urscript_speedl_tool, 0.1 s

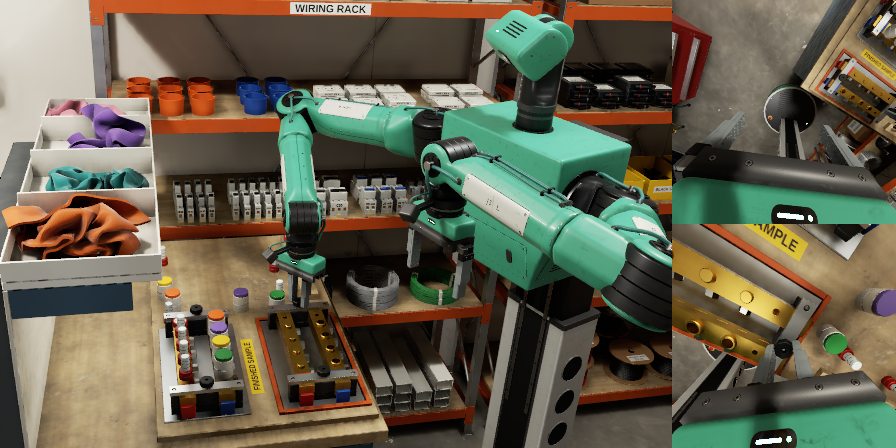R -30 945 1572, 0 100 0, -79 0 61, 25. L 209 644 1172, 0 100 0, -56 0 83, 110. Base. Camera 1039, 3 43 90, 100 -6 0

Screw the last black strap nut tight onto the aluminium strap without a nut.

speedl(in_tool([-0.002, -0.006, 0.000, 0.00, 0.00, 1.97]), a=5) # right
rq_move(255) # right
speedl(in_tool([0.000, 0.000, 0.000, 0.00, 0.00, 0.00]), a=5) # left
rq_move(0) # left
set_base([0.000, 0.000, 0.00])
